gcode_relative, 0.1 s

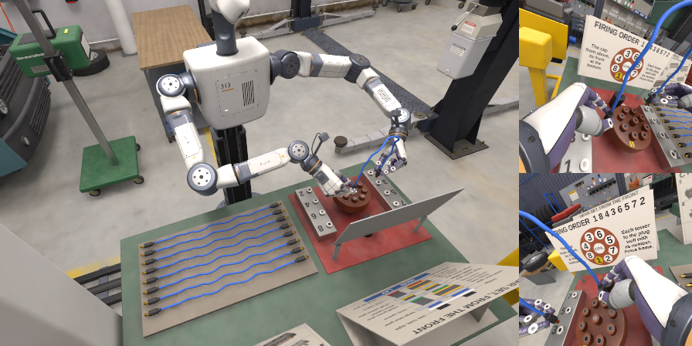R 575 219 172, 24 80 -54, 96 -29 0, 2, tips 16 36 124, 16 60 125, 6 45 63, -10 43 56, -22 42 51. L 540 377 148, 6 -84 -55, -100 -7 0, 3, tips 16 -34 124, 16 -60 125, 6 -46 62, -10 -43 55, -22 -42 51. Base. Camera 1010 -290 902, -63 26 -73, 41 91 -4

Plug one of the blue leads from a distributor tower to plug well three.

T1 G91 G1 X0.4 Y13.3 Z-2.0 A0.1 B0.2 C-0.8 S0.0
T2 G91 G1 X-2.2 Y8.0 Z-6.3 A0.0 B0.0 C0.0 S0.0
